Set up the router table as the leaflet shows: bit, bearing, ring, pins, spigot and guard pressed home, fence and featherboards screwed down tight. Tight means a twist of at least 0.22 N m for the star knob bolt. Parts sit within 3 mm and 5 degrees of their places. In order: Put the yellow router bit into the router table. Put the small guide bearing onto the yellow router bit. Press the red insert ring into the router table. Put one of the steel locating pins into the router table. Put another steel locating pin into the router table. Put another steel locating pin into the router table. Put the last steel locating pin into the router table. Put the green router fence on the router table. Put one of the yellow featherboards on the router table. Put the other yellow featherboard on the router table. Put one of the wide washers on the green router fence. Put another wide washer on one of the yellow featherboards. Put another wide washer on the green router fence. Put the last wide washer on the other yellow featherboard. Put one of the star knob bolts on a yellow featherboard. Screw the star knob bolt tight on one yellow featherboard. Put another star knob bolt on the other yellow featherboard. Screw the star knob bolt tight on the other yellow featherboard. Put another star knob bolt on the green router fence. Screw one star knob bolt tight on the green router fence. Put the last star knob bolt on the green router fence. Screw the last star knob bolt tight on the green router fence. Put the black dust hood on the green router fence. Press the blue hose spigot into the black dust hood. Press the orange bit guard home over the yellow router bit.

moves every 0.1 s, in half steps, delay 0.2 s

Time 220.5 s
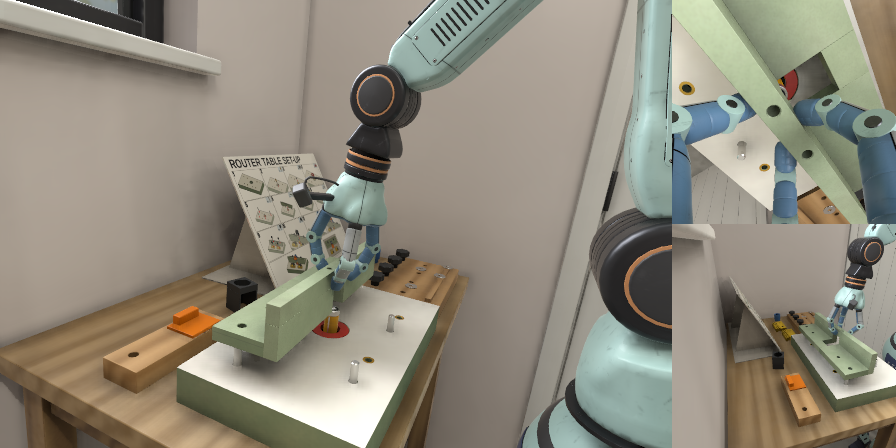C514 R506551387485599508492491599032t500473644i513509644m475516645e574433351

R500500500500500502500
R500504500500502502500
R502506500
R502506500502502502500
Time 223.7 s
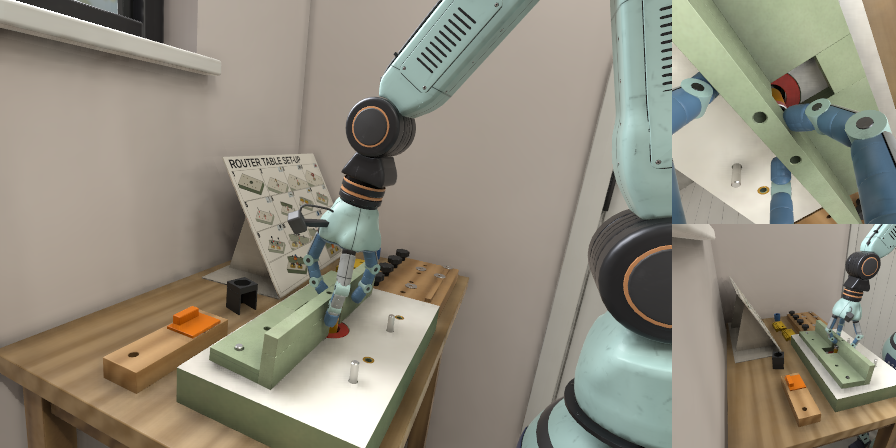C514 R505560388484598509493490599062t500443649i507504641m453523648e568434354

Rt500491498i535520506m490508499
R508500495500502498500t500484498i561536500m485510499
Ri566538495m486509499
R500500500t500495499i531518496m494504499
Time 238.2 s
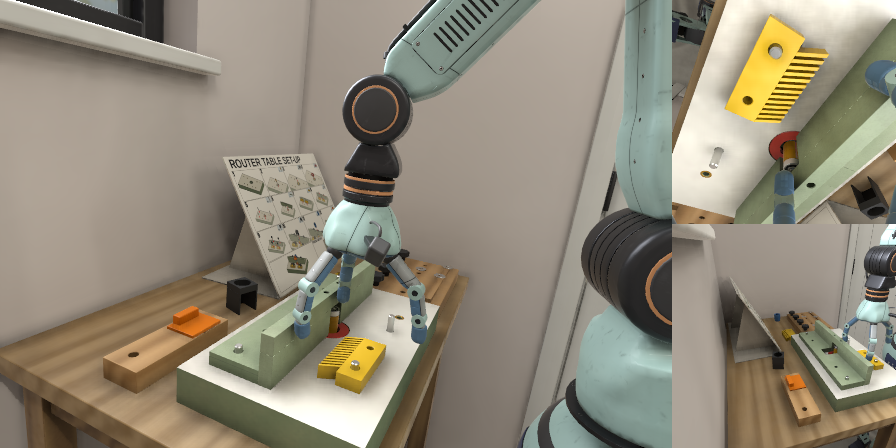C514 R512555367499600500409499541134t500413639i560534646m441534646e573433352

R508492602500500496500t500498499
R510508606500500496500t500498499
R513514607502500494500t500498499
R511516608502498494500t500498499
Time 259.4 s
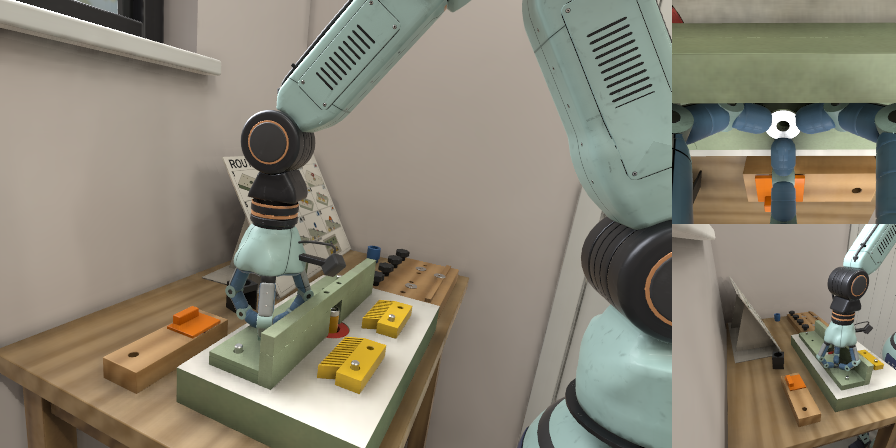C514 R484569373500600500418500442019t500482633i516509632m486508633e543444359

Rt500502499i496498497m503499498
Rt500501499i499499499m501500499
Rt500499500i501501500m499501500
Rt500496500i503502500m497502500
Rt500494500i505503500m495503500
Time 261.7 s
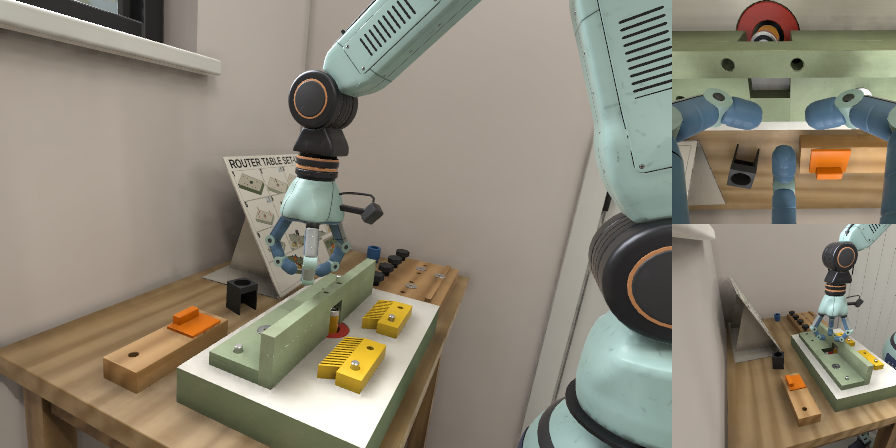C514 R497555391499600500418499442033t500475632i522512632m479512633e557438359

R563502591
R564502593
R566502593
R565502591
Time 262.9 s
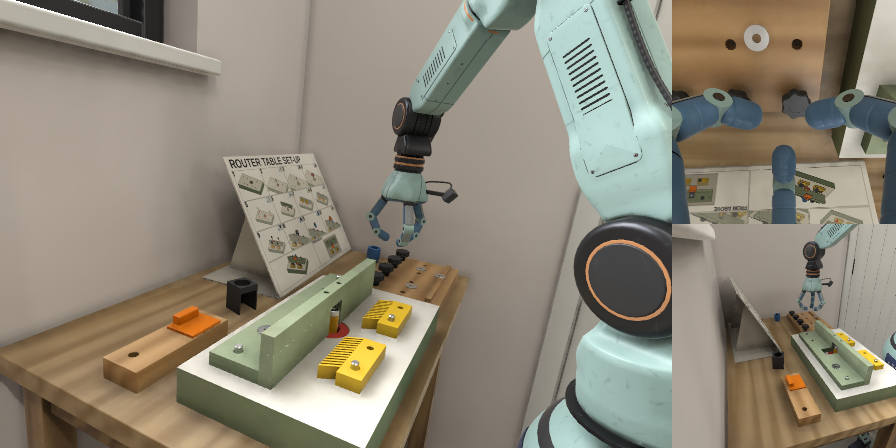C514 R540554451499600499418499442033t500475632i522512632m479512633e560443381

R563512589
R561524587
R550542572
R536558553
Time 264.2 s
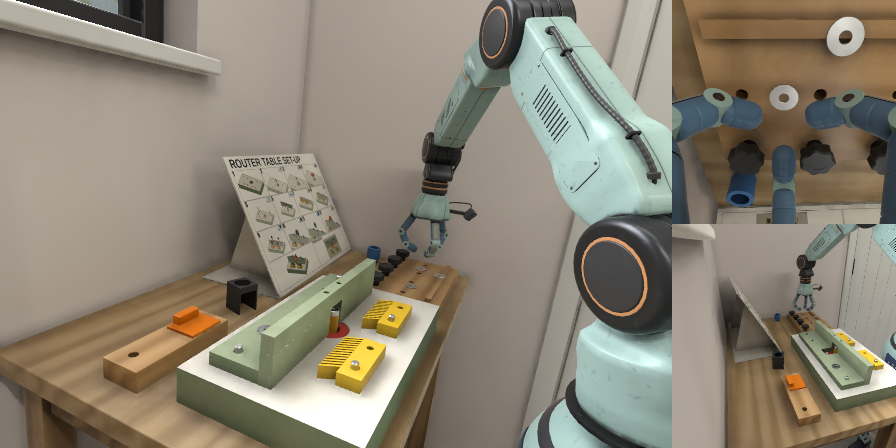C514 R561568481500600500418500442033t500475632i522512632m479512633e565458408

R500540500
R500530500
R500520500
R500510500
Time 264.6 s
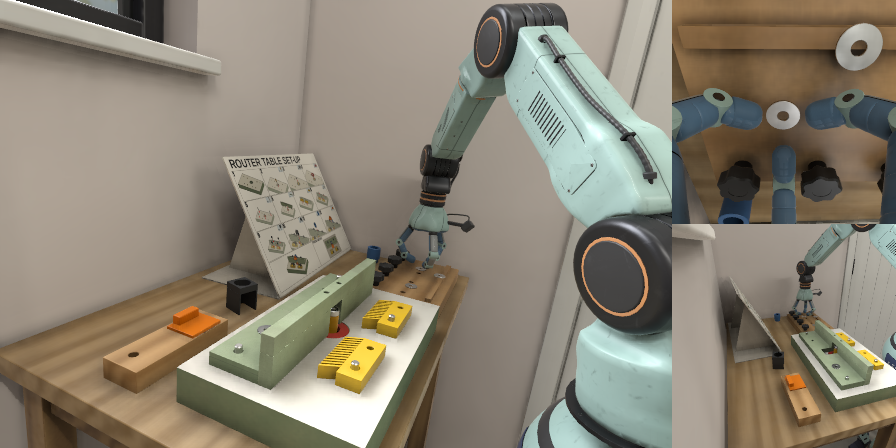C514 R561576481500600499419500442033t500475632i522512632m479512633e564462412

hold
hold
Rt500505500i496498500m504498500
hold
Rt500505500
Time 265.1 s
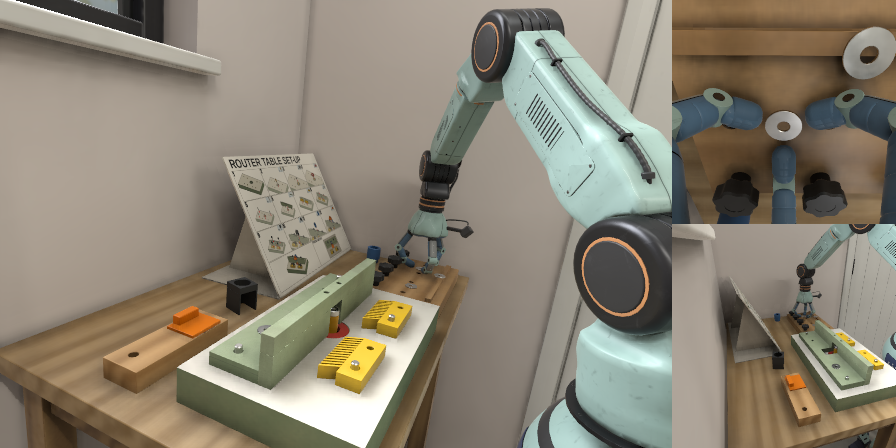C514 R561578481500600500419500442033t500475632i522512632m479512632e564463413

Rt500503500i496498500m504498500
Rt500503501i496498501m504498501
hold
Rt500503500i496498500m504498500
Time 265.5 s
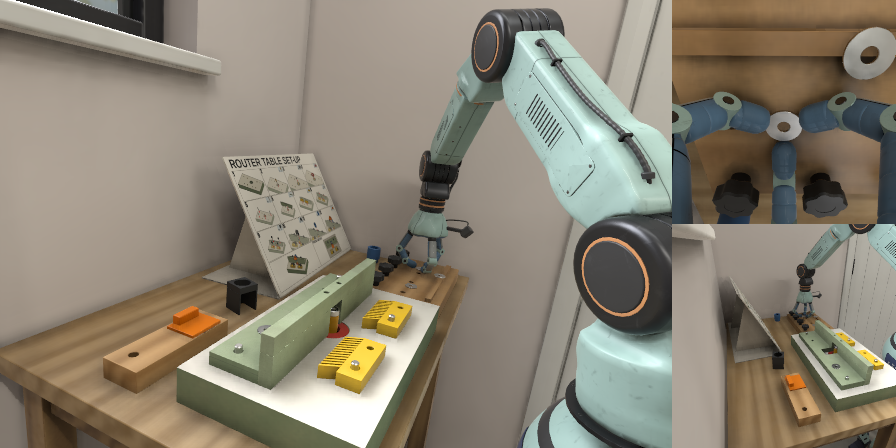C514 R561578481500600500419500442022t500481632i517510632m483510632e564463413

Rt500500499i499499499m501499499
Rt500502498i496498497m504497497
Rt500504497i493496495m507496495
Rt500505497i492496495m508495495
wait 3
R500498500
R500488500
R498472496
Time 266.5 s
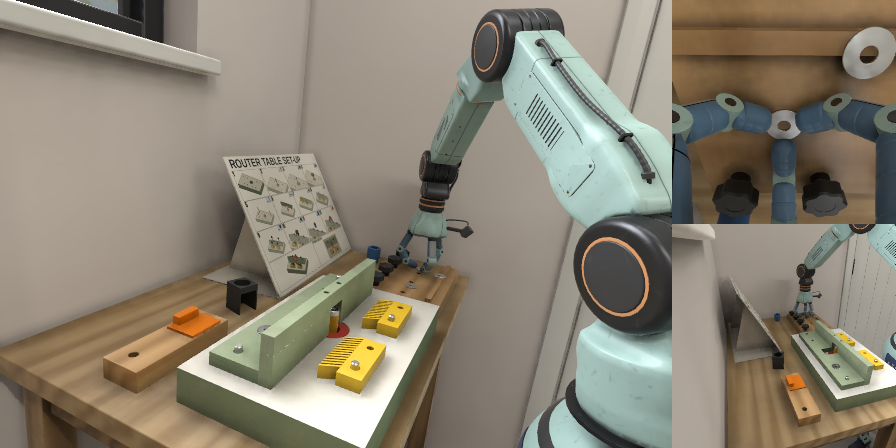C514 R561578481500600500419500442019t500482632i515508632m485509632e564463412

R495454488
R489444467
R479440439
R469448418
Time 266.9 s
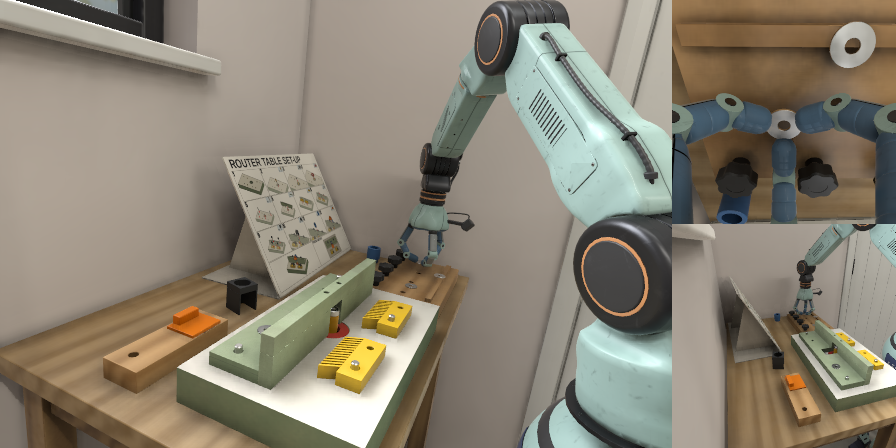C514 R560572480500600500419500442019t500482632i516508632m485509633e564459409

R464466405
R462482399
R462490395
R462492395
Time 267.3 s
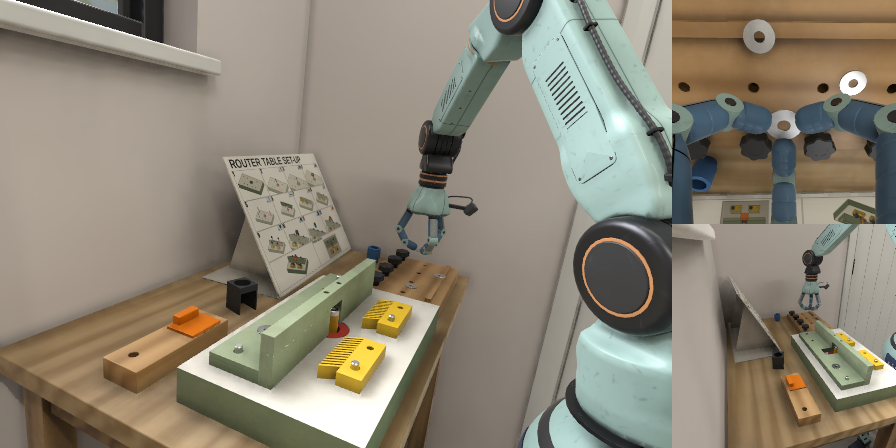C514 R554562464500600501419500442019t500482632i516508632m485509633e563448393

R462492397
R462492397
R462492395
R462492395
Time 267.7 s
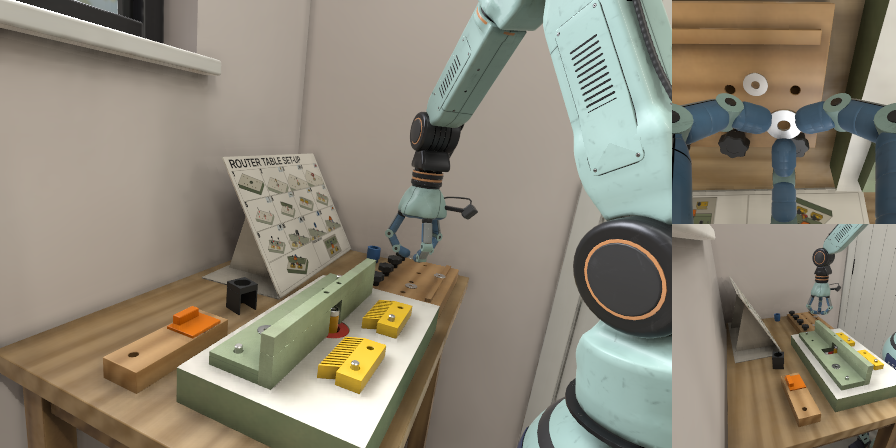C514 R546560441500600501419501442019t500482632i516508632m485509633e562440376

R462492395
R462494395
R462494397
R462492397
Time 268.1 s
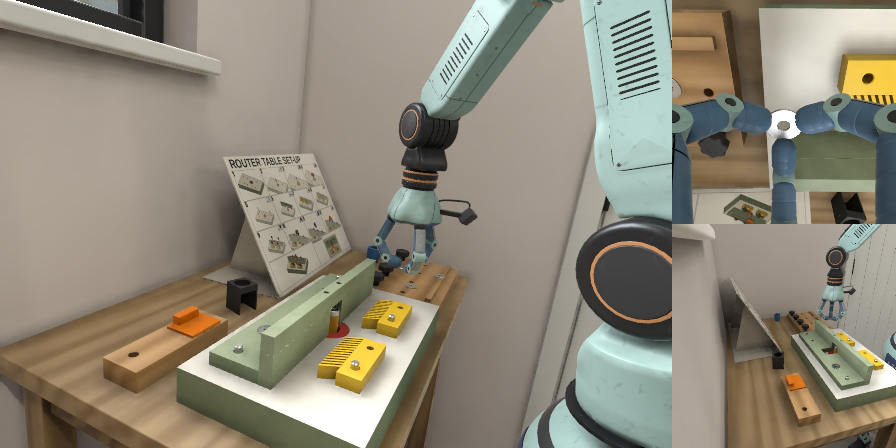C514 R537558418500600501419501442019t500482632i516508632m485509633e566436361

R462492395
R462492395
R462496397
R462504399
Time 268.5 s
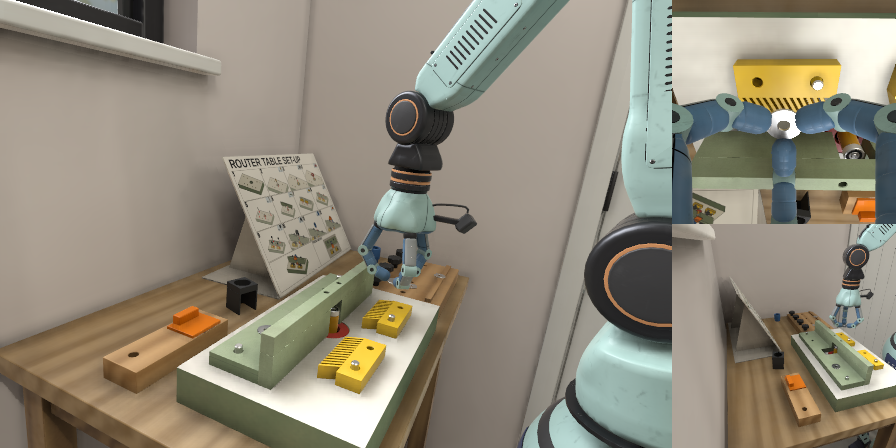C514 R529556395501600501419501442019t500482632i516508632m485509633e573433350

R465514409
R475522432
R485528463
R495524486
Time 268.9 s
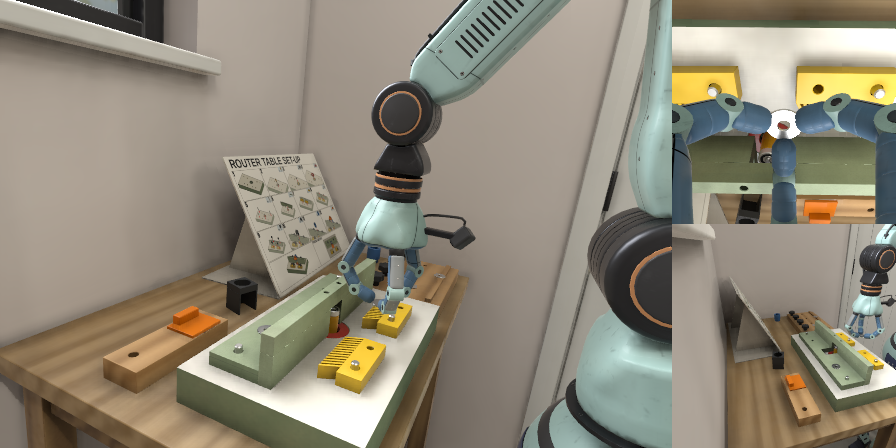C514 R521557374501600502419501442019t500482632i516508632m485509633e578433350

R498510496
hold
hold
hold
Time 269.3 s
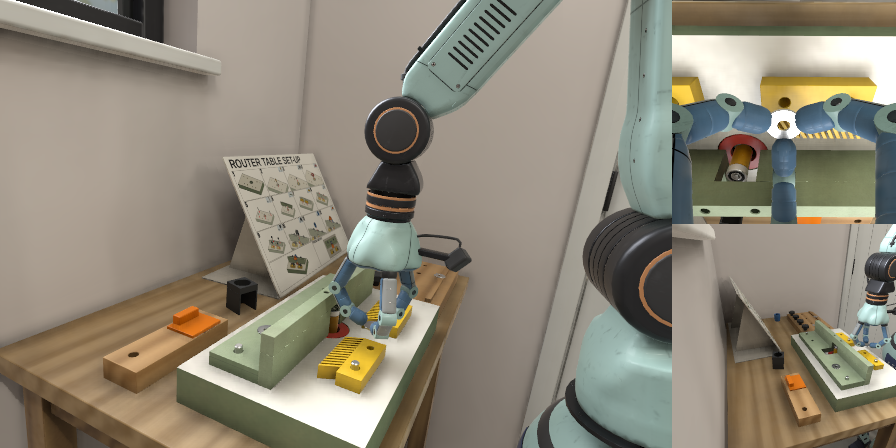C514 R519562369500600501419501442019t500482632i516508632m485509633e574433352

R500514500
R500528500
R498530500
R500526500
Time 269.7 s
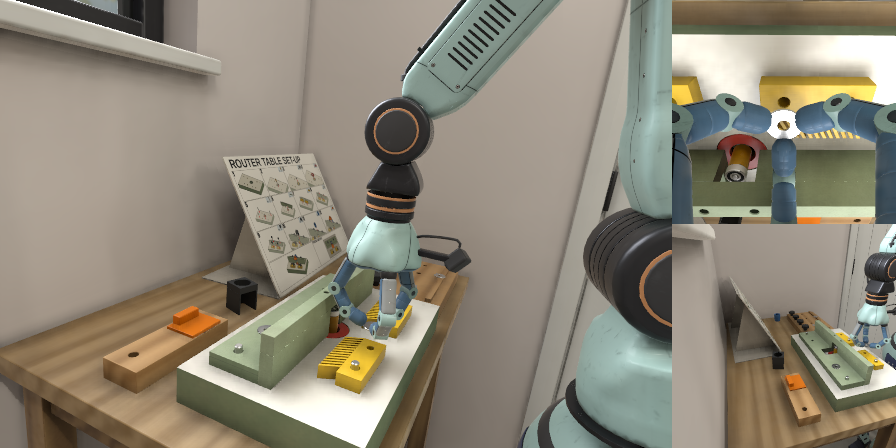C514 R519563369500600500419500441019t500482632i516508632m485509633e573433352

R500520500
R500512500
R500506500
hold
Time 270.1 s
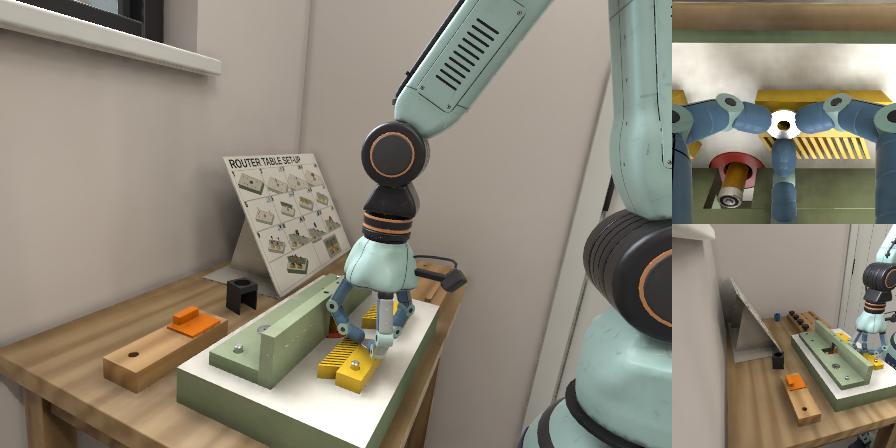C514 R519569369500600500419500441019t500482632i516508632m485509633e567435354

hold
Rt500504498i494497497m506496496
R500500500t500501499i498499499m502499499
Rt500499500i501501500m499501500
Rt500496500i503502500m497502500
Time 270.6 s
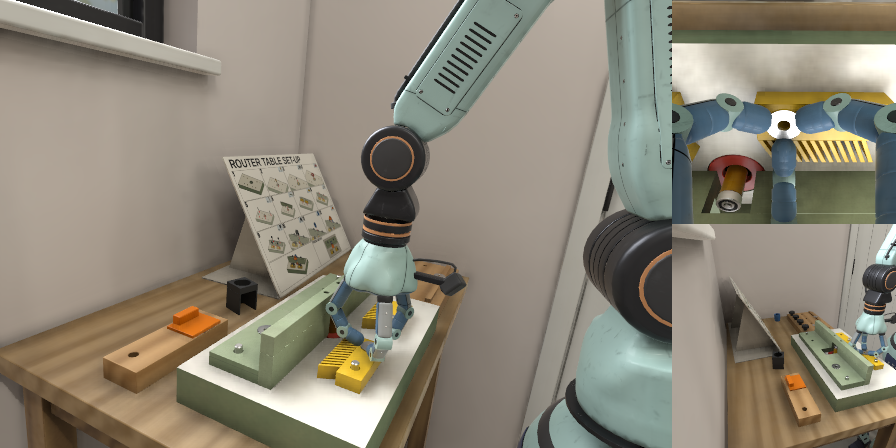C514 R519569369500600500419500441019t500482632i516508632m485509633e566435354

Rt500494500i505503500m495503500
Rt500494500i506503500m494503500
hold
hold
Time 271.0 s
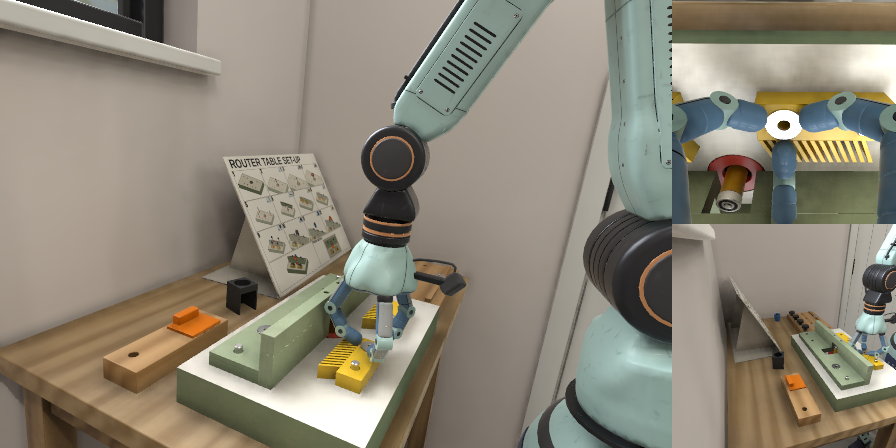C514 R519569369500600500419500441027t500477632i519510632m482511632e566435354

Ri501501500
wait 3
R500498500
R500492500
R502482502
R509468517
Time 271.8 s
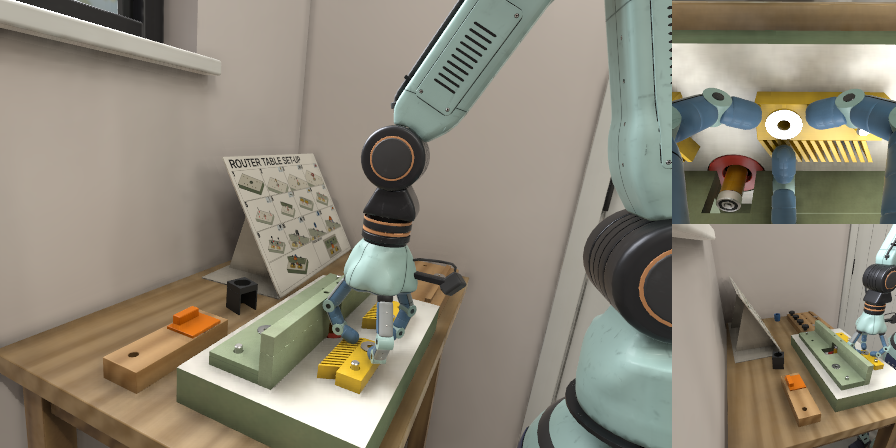C514 R519569369500600500419500441034t500475632i522512632m479512632e566435354

R519458539500498500500
R531464564500494500500
R541480585500490500500
R546492595500488500500
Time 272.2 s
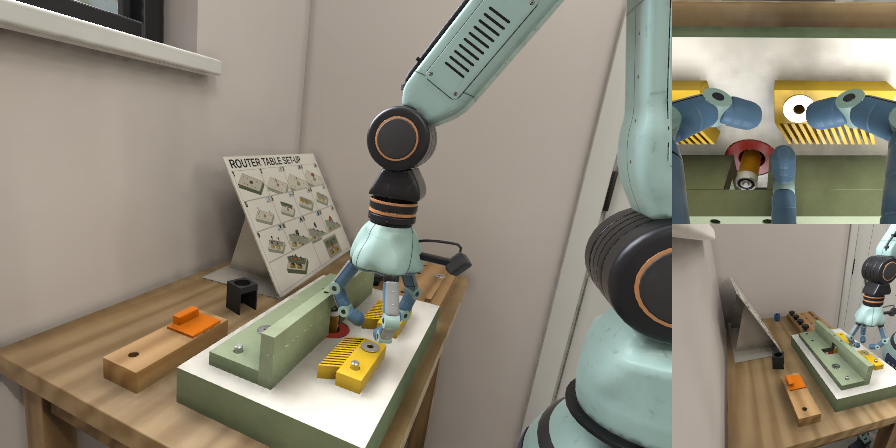C514 R522563373500600500419500441034t500475632i522512632m479512632e573433352

R550498596502486498500
R550500596502484498500
R548502597502484498500
R548502597504482498500
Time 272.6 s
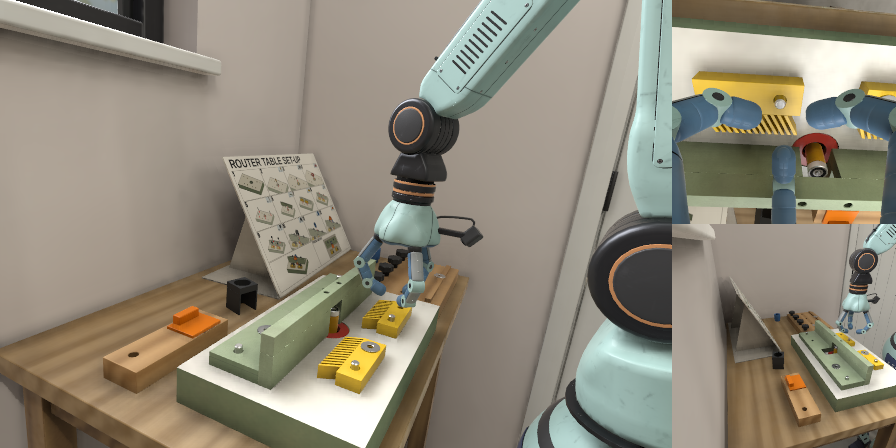C514 R531560392499600499425499434034t500475632i522512632m479512632e573433351

R550502596504482498500
R550502594502482498500
R548502597502482498500
R548502597504482498500
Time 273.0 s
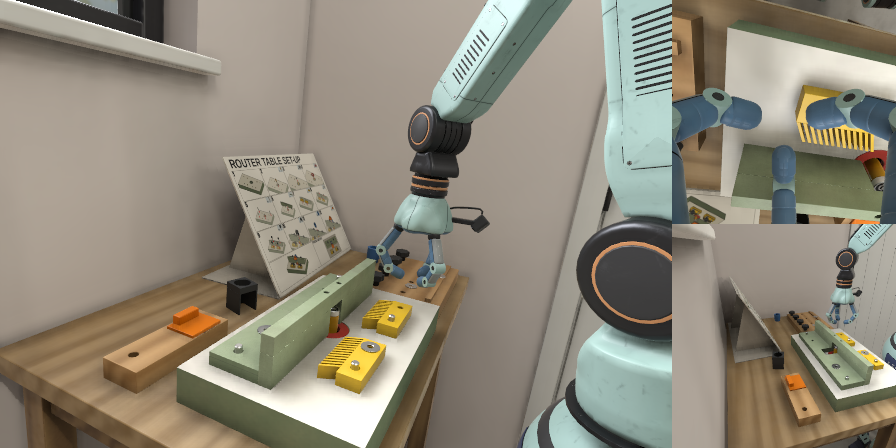C514 R542560413499600499434499425034t500475632i522512632m479512632e567435358

R550502596504482500500
R550502594502484500500
R548502597502484498500
R548506595502484498500
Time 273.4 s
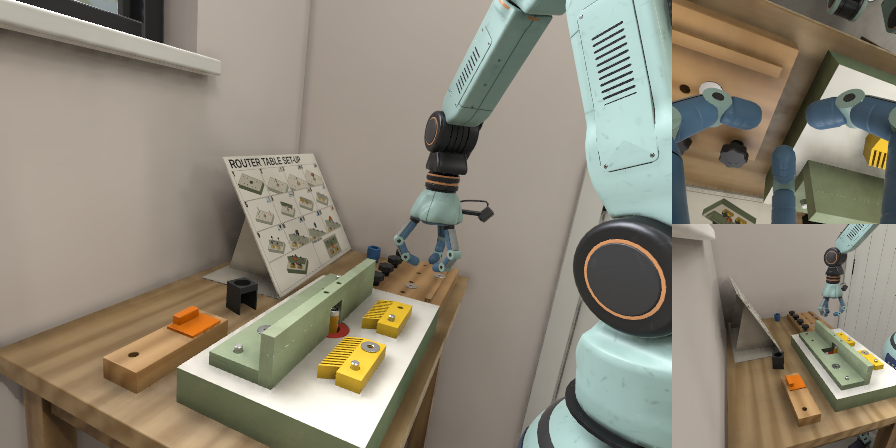C514 R552560434499600499445499417034t500475632i522512632m479512632e565438371

R548510595502486498500
R543516587502490498500
R536522571502492500500
R524526546
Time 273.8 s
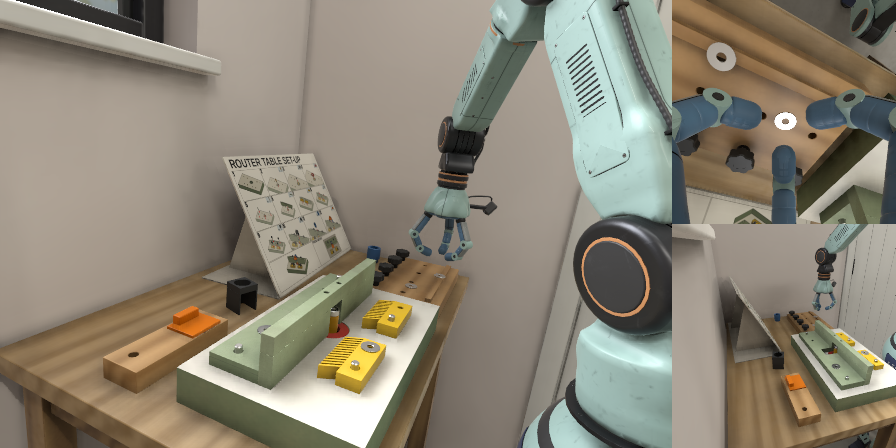C514 R563560454500600499455499411034t500475632i522512632m479512632e566444387

R512526525
R503516510
R500506502
hold
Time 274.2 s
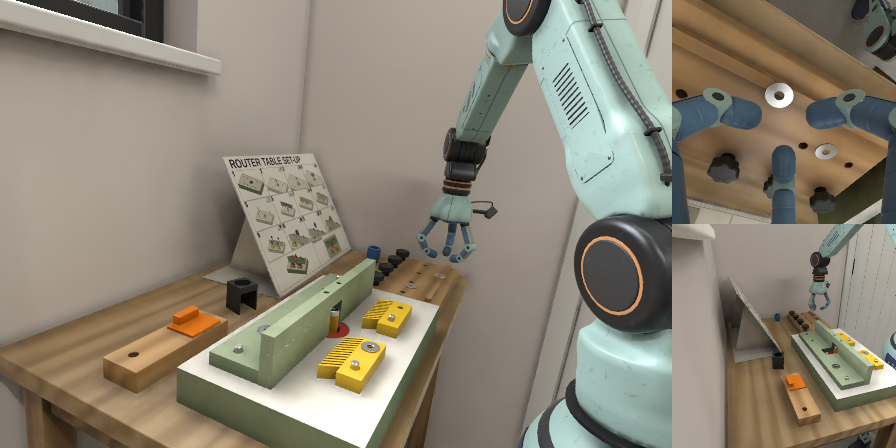C514 R569565465500600499458499409034t500475632i522512632m479512632e568449397

hold
R500516500500498500500
R498532500
R498540500
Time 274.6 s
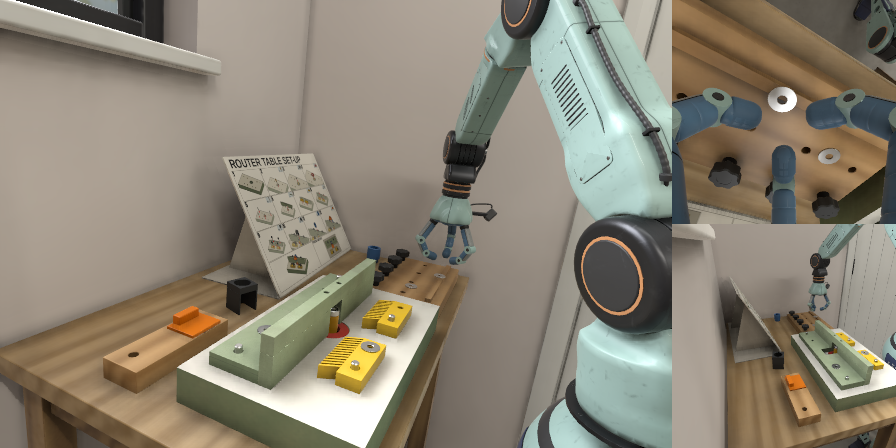C514 R569566466500600500458500409034t500475632i522512632m479512632e568449398

R500540500
R500532500
R500520500
hold
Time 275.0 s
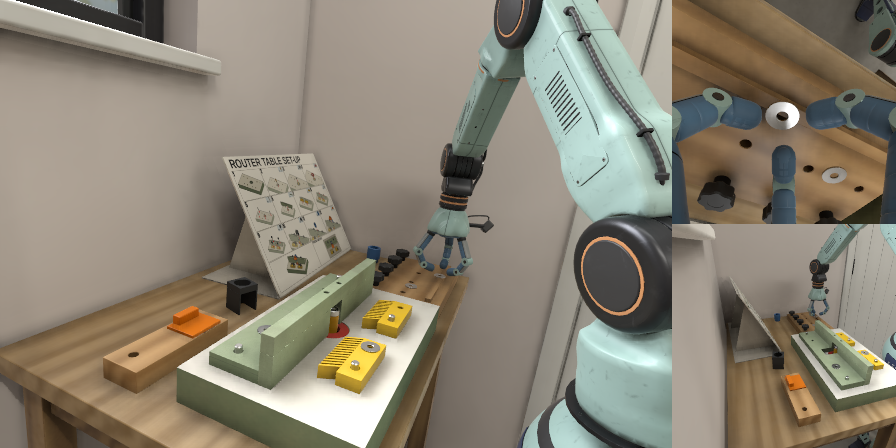C514 R569574466500600499459499409034t500475632i522512632m479512632e567453402

R500504498t500500501
hold
hold
Rt500504501i496498500m504498500
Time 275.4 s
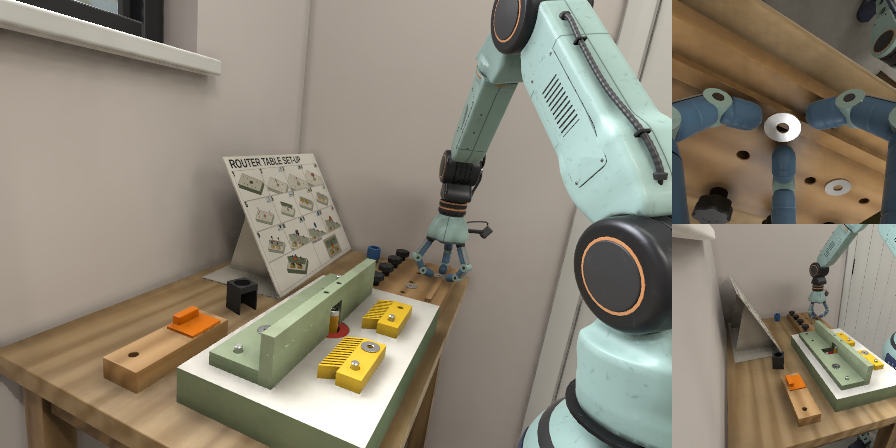C514 R569576466500600500459500409034t500475632i522512632m479512632e567454403

hold
Rt500504501i496498500m504498500
Rt500503501i496498500m504498500
Ri496498500m504498500
Rt500503501i496498500m504498500
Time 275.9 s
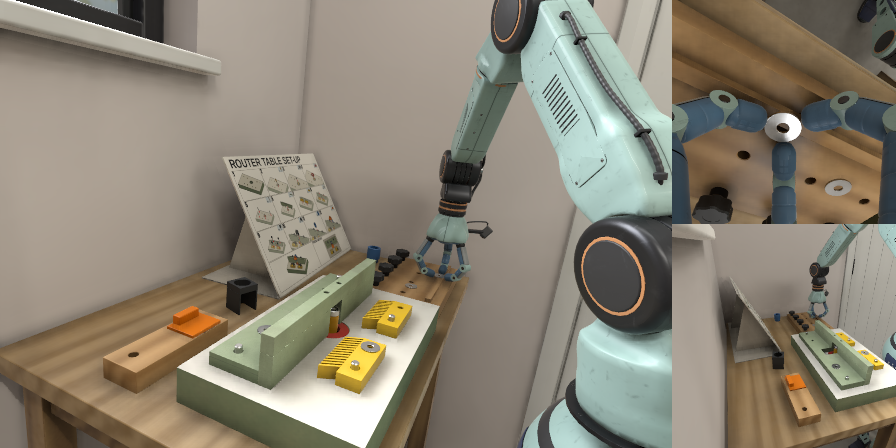C514 R569576466500600500459500409026t500479632i519511632m482510632e567453403

Rt500503501i500500501m504497500
Rt500500501m502499500
Rt500500499i496498497m503498497
Rt500502498i493496495m506496495
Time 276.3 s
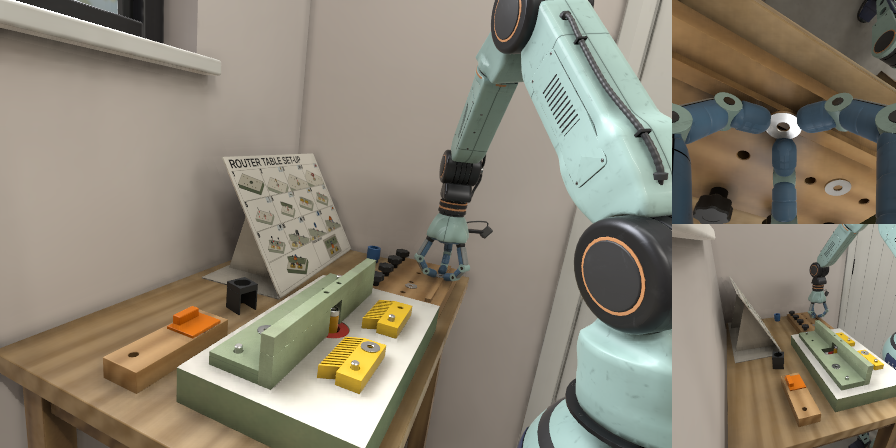C514 R569576466500600500459500409020t500481632i516509633m485509633e567453403

Rt500505497i491495494m508495494
Rt500505498
R500502500m507495495
hold
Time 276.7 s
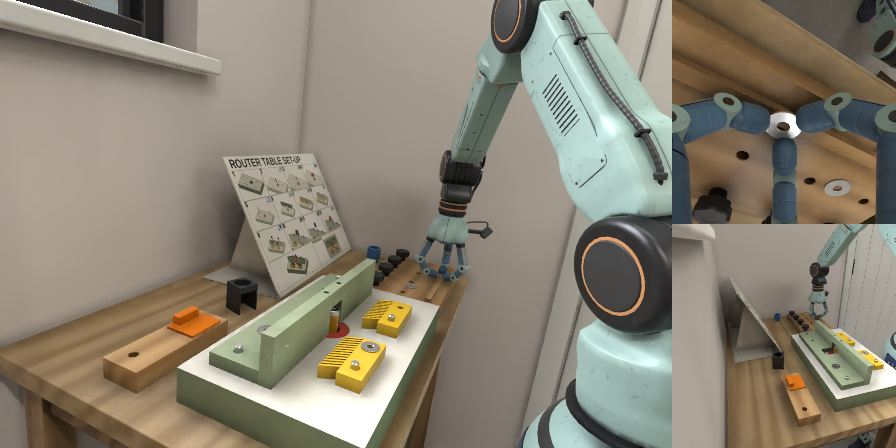C514 R569576466500600500459500409019t500481631i516508632m486508632e567453403

hold
hold
R500498500
R500488500
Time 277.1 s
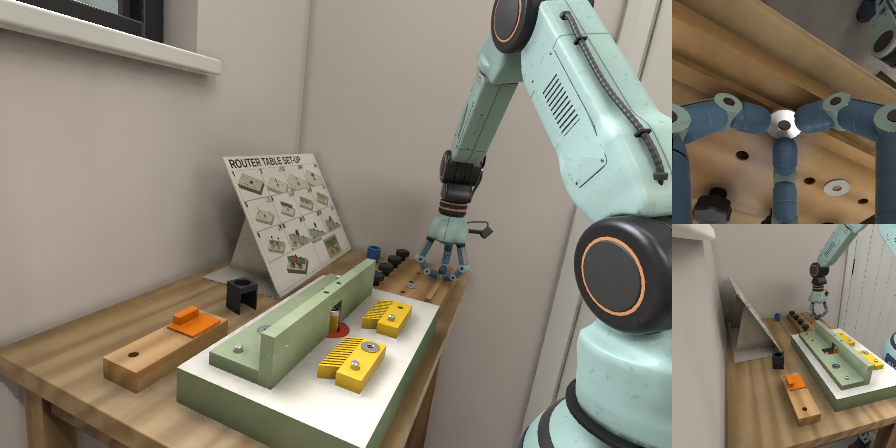C514 R569576466500600500459500409019t500481632i516508632m487509632e567453403

R494474494t500504498i493498497m505495497
R483458487500502500500t500503498i495499497m504496497
R464450471500506500500i495499498
R440452453500512500500
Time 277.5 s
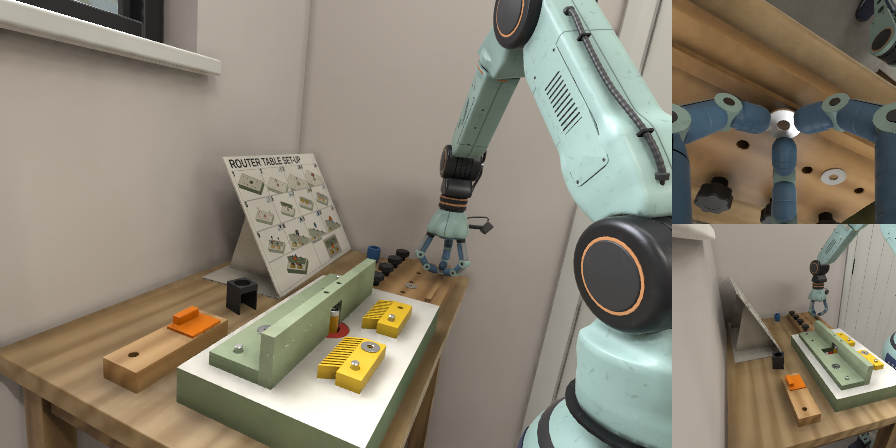C514 R568572465500600500458500409018t500481632i515508632m486508632e567452401

R423458440500516500500
R417468434498518500500t500504498i494499497m505496496
R416474432498520500500t500505497m506495495
R414478433498522500500i493498496m507495495
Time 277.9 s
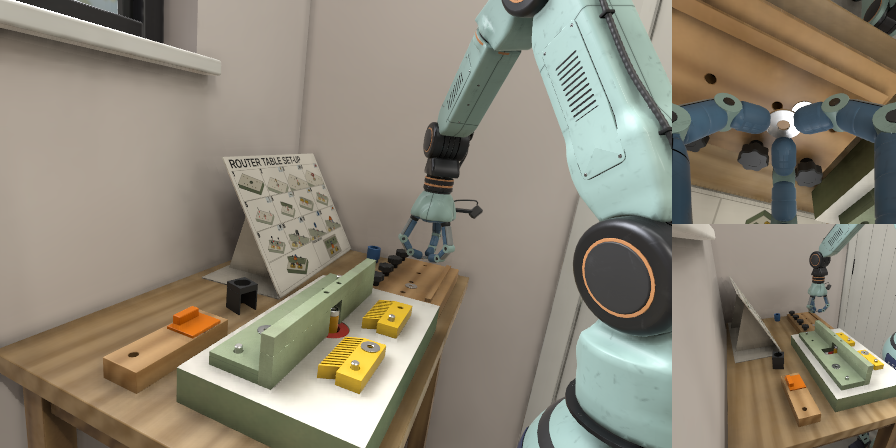C514 R554563454500600501450501414018t500481632i515508632m486508632e563445389

R414478431498524500500
R414478431498524502500
R414478433498524502500
R414480433498522500500m507494495
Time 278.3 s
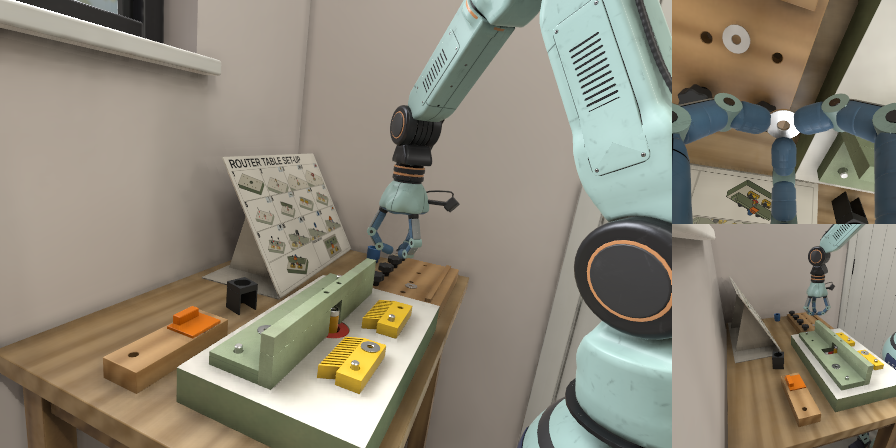C514 R535558439501600500436501423018t500481632i515508632m486508632e560441377

R412482431498520500500
R414488431498520502500
R419504438498518502500
R432528447498512502500
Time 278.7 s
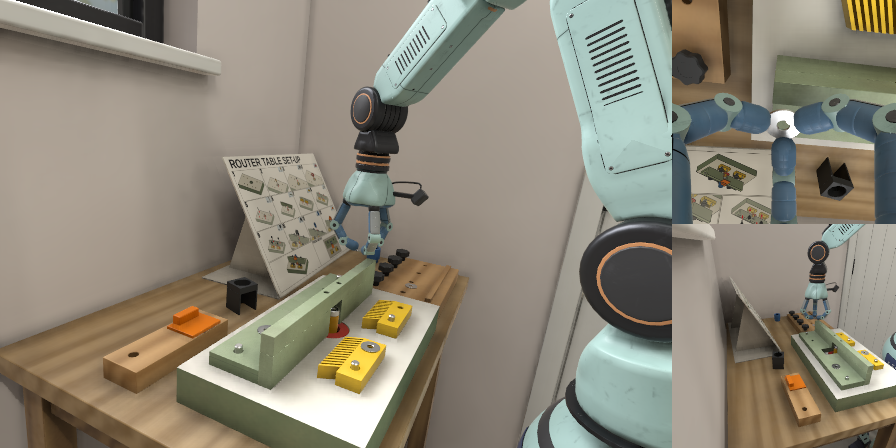C514 R516553424501600501424501435018t500481632i515508632m486508632e558439369

R453540464498508502500
R476540482
R494528494
R500514500t500503497i496500498m504495496
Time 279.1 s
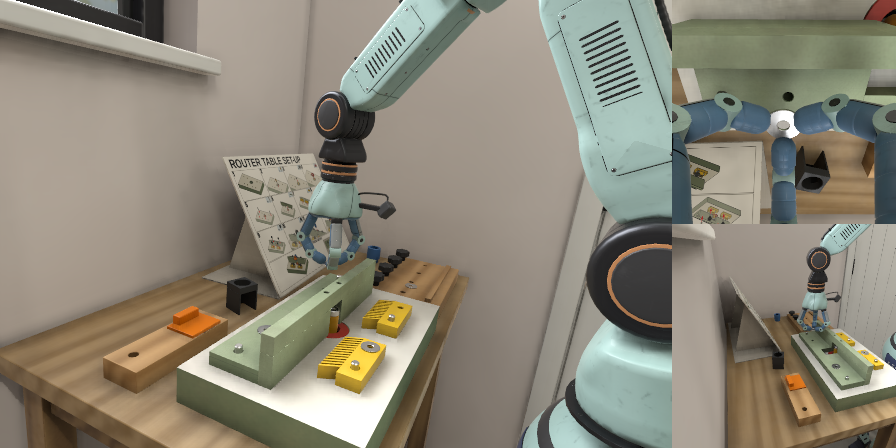C514 R503559414501600500419501442018t500481632i515508632m486508632e553441368

hold
hold
Rt500504498
R500506500
